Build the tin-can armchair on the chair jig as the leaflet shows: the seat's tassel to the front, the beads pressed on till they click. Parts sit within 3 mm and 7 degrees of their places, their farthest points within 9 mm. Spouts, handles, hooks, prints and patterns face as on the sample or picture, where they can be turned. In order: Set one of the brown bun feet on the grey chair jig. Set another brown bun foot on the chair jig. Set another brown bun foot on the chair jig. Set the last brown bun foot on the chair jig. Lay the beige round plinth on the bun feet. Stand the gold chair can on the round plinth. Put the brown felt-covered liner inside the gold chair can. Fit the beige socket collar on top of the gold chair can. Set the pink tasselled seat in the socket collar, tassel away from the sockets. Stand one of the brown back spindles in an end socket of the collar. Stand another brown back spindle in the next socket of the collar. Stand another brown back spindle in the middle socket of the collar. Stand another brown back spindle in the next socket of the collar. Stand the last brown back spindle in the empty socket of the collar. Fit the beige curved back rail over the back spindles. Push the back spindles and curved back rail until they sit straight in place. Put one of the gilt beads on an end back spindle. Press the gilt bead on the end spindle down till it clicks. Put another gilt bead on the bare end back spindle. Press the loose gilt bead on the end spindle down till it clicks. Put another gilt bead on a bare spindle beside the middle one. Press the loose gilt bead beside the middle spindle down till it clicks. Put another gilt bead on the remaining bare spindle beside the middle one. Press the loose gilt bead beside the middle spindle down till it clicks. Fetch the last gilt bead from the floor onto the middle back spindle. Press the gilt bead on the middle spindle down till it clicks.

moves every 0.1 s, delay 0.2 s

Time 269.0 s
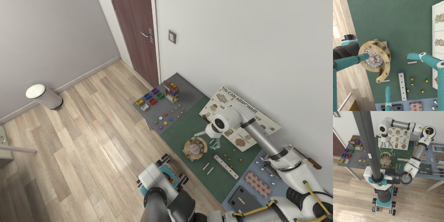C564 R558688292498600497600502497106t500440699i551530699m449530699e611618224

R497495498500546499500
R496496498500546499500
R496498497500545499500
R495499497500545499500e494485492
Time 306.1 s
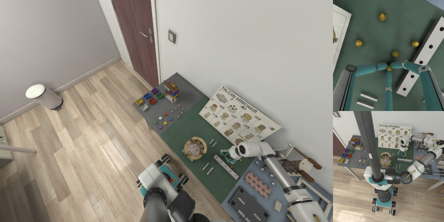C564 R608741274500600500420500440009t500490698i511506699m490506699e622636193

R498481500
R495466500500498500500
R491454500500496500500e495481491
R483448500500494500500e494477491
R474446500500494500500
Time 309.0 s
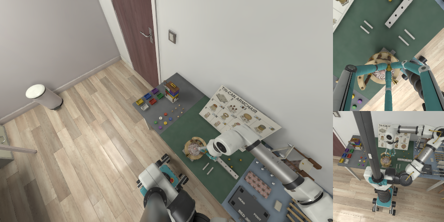C564 R558693275500600502440502420009t500490698i511506699m490506698e610607203

R499502500
R498502500
R498502500
hold
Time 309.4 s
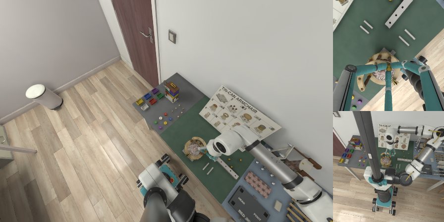C564 R558694275500600502440502420009t500490698i511506699m490506698e610607203

Rt500512496i482489492m518490492
hold
hold
R499501500
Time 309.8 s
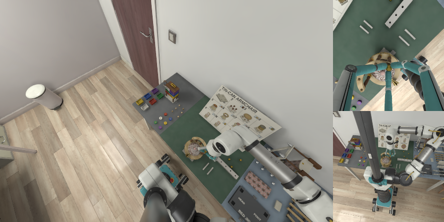C564 R558695275500600502440502420009t500490699i511506699m490506698e610608203

R499504500
R499505500
R498505501
R498506501
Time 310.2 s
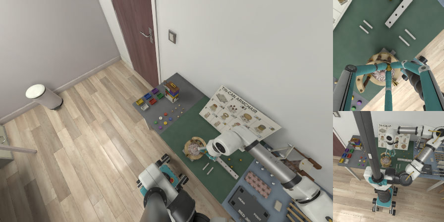C564 R558696275500600502440502420009t500490699i511505699m490506698e611608203

R498507501
Ri482494493
Rt500508498i480500494m517485492
Rt500507498i484497495m516493494
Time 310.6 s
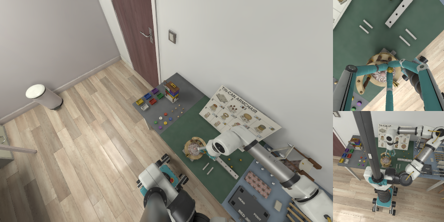C564 R558697275500600503440502420003t500496696i509498697m491504698e611608204

hold
hold
R498501500
R498499500
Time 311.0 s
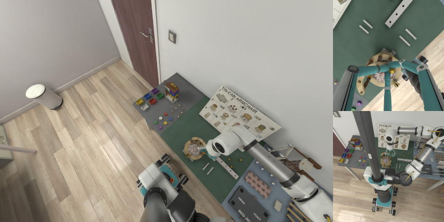C564 R558697275500600502440502420001t500497696i509499697m491502697e611609204

R498496499
R499493499
R499490499t500505498i485497494m515494494
R499489500t500503499i487498495m514495495e498495493
R499490500t500502499i488499496m512495495
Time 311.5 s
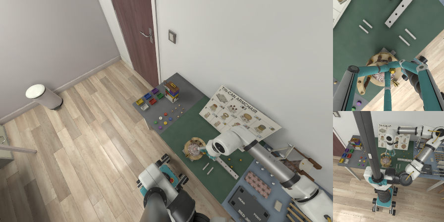C564 R558696275500600502440502420001t500498696i509500698m491503698e611608204

R498492500t500501500i490500497m511495496
Rt500490504i501507503m500502502
Ri501508503m500503502
hold
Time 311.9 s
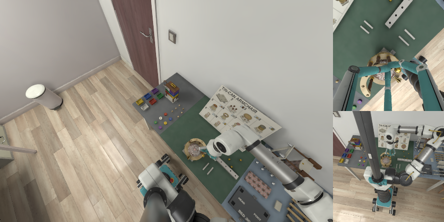C564 R558693275500600502440502420000t500499695i508499697m491503698e610606202

R499499500i500502500m499501500
Ri500499500
R498499500
hold
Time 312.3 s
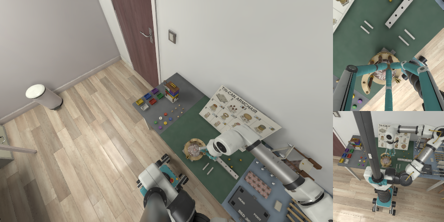C564 R558692275500600502440502420008t500490699i509506700m492506700e610606202

hold
hold
hold
hold
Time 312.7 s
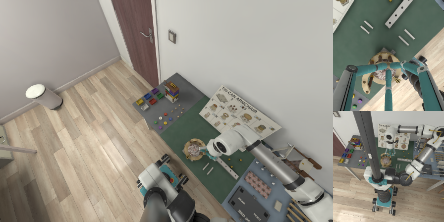C564 R558692275500600502440502420008t500490699i509505700m491505700e610606202

hold
hold
hold
hold
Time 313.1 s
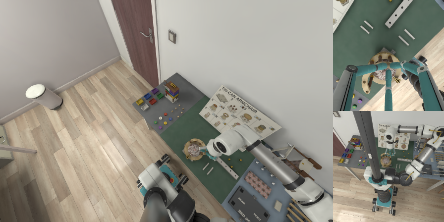C564 R558692275500600502440502420008t500490699i509505700m491505700e610606202

hold
hold
hold
hold
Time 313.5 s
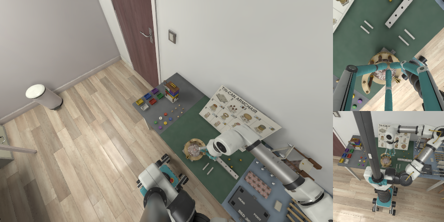C564 R558692275500600502440502420008t500490699i509505700m491505699e610606202

hold
R497494500501498499500
R493489501501496499500
R484487503502494498500
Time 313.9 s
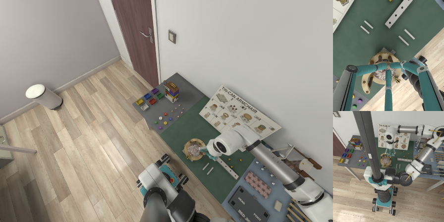C564 R558692275500600502440502420008t500490699i509505700m491505700e610606202

R475488506502493498500
R470491508503492497500
R469492508503491497500
R474494506502493497500
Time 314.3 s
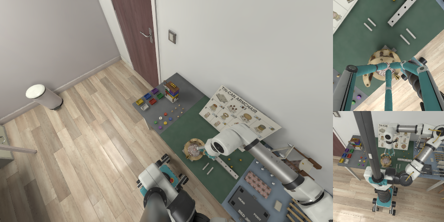C564 R554689276502600504445505417008t500490699i509505700m491505699e608603205

R480495504501495498500
hold
hold
hold
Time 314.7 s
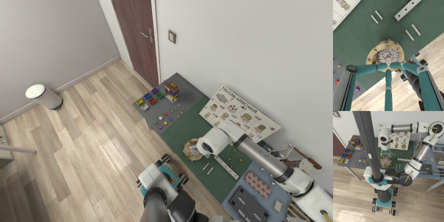C564 R545687278505600507452509412008t500490699i509505700m491505700e604599211

hold
Rt500494500i505503500m495503500
Rt500489500i509506500m490505500
Rt500484500i514508500m486508500
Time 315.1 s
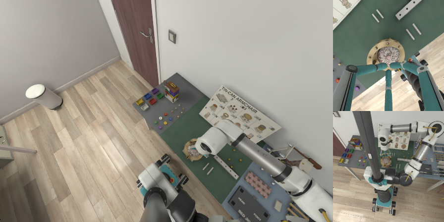C564 R545687278505600507453509412008t500490699i509505700m491505700e603599212

Rt500483500i515509500m485508500
Rt500483500i516509500m485509500
Rt500483500i515509500m485509500
Rt500483500i515509500m485509500
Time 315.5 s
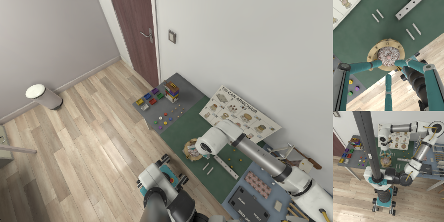C564 R545687278505600507453509412046t500470700i525514700m475514700e603599212

Rt500483500i515509500m484509500
Rt500483500i516509500m484509500
Rt500483500i516509500m484509500
Rt500483500i516509500m485509500
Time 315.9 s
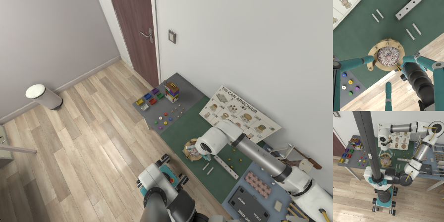C564 R545687278504600507453509412084t500451700i542524700m458524700e603599212

Rt500483500i515509500m485509500
Rt500483500i515509500m485509500
Rt500485500i515509499m485509499
Rt500488500i515508499m485509499
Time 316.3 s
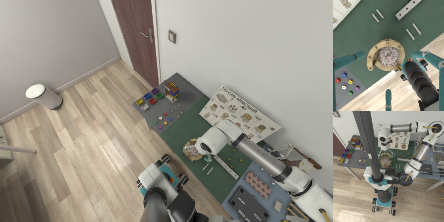C564 R545687278505600507453509412130t500428700i562536700m439536700e603599212

Rt500487500i512507500m488507500
Rt500490500i507504500m493504500
hold
hold
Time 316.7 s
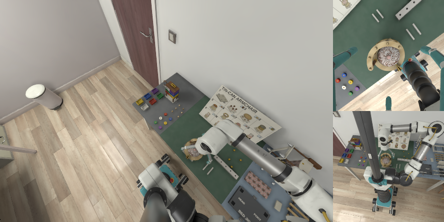C564 R545687278505600507453509412173t500409700i581547699m419547699e603599212

R498506501t500506500i495497500m505497500
R499513501t500512500i490494500m510494500
R499522502t500511500i490494500m510494500e504507505
R499528502t500502501i497498501m504498501e504509508
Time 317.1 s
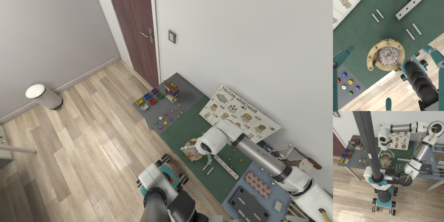C564 R545687278505600508453509412175t500405700i582548700m418548700e603599212

R500531502t500507501i490494502m510494502e505510509
R500532503t500501500i499499500m501499500
R500532503500499500500t500507500i492496501m508495501
R500532503t500498499i504503498m495503498
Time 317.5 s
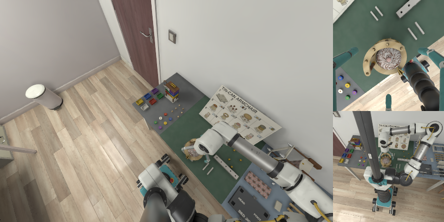C564 R545696279505600507453509412155t500415701i573542701m428542701e604601215

R499531503
R500530502t500497499
R499525502
R500520501i501500500
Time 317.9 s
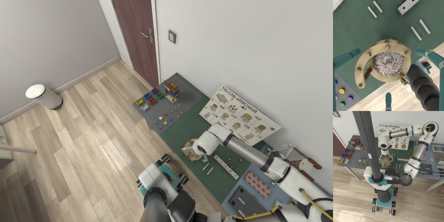C564 R545708280504600507454508412150t500418700i570541700m430541700e606606221

R499515501
R499511501e501502502
Re500501501
hold
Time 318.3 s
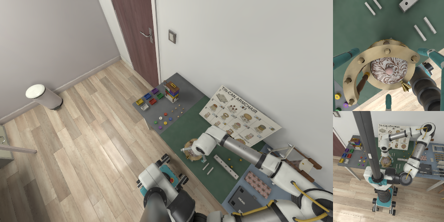C564 R546717281504600507454508412154t500416700i572542700m428542699e606610225

hold
Rt500503500i498499500m503498500
Rt500505500i496498500m505497500
Rt500505500m505497500
Rt500505500i496498500m505497500
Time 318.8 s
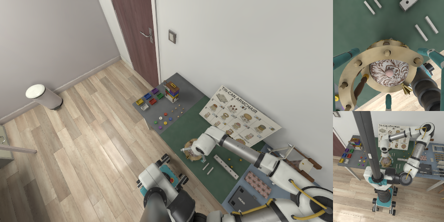C564 R546718281504600507454508412153t500417700i572542700m428542699e606610225

Rt500505500i496497500m505497500
Rt500505500i496497500m505497500
Rt500505500i496497500m505497500
Rt500505500i496498500m505497500
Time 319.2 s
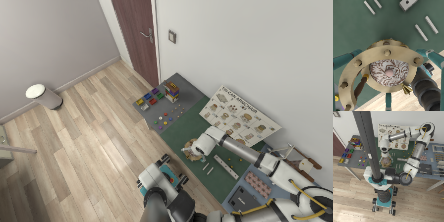C564 R546718281504600507454508412139t500424700i567539700m435538699e606610225

Rt500505500i495498500m505497500
Rt500499500i495498500m501499500
Rt500501500i499500500m502499501
Rt500507501i493496501m509494501
Rt500514500i486492501m517490501
Rt500517500i480488501m522487500
hold
Rt500515501
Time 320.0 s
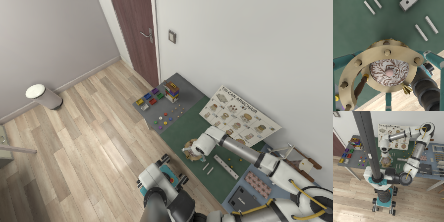C564 R546718281504600507454508412127t500430699i561535699m440535699e606610225

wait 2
R499499501
R499499502500501501500
R500499503499501501500
R500500503498500501500i481489501m520486501
R500500503498500501500
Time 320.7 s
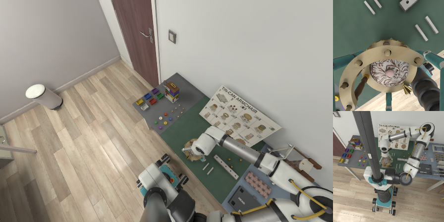C564 R546718281504600507453508412126t500431699i561535700m440535699e607610225

R500501502498500502500
R500501501497500502500
R500502501497500502500
R499502502497500502500
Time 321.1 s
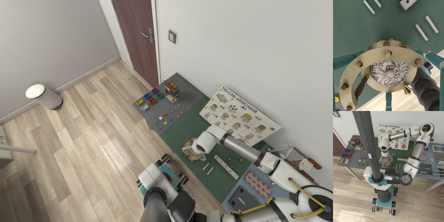C564 R546718282502600505453505412126t500431699i561535699m440535699e607611226

R499503501497500502500
hold
hold
hold
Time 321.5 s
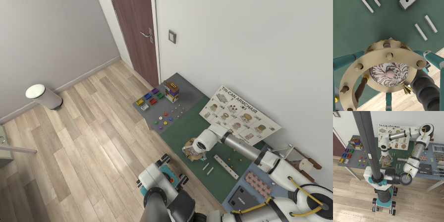C564 R546718282500600501453501412126t500431699i561535699m440535699e608613226

Rm519485500
R498500499
R497500498501500500500
hold
R497501498500500500500
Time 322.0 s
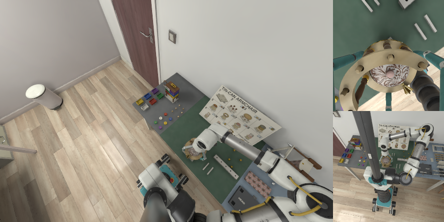C564 R546718282500600501453500412126t500431699i560535700m440535699e608613227

R497501498499500501500
R498501499
R499501501
R500501502499500501500
